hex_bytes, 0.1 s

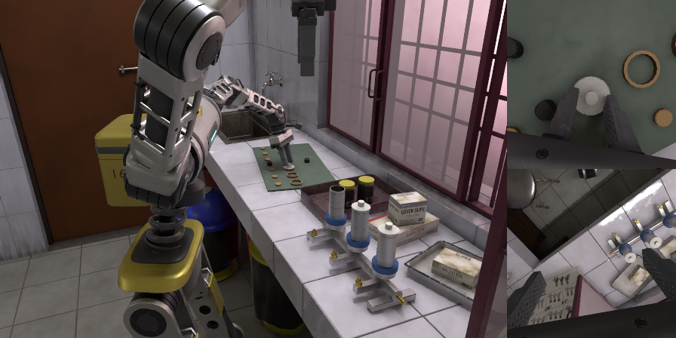R 81 110 689, 0 100 0, 6 0 100, 110. L 116 639 1539, 25 95 -16, -53 0 -85, 30. Base. Camera 1506, -1 40 92, 100 4 0

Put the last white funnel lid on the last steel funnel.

8008008008008008000007FF80380B800800800BB2800800800
